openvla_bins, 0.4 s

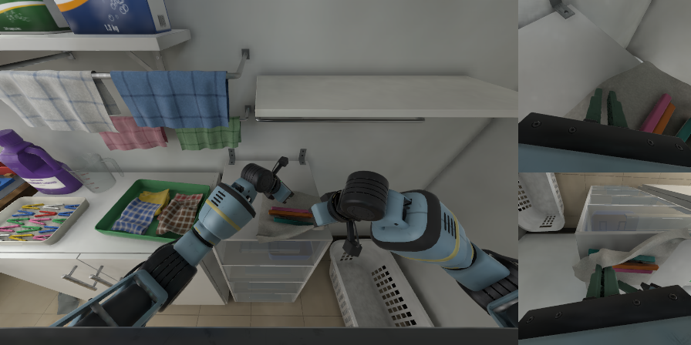R 176 138 501, -8 46 89, -97 17 -17, 3. L 113 76 653, 57 30 76, 53 58 -62, 11. Base. Head 0 43. Camera 1397, 0 -73 -68

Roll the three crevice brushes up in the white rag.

127 130 131 128 128 128 0 121 122 134 128 123 123 25 128 128 128 128 128
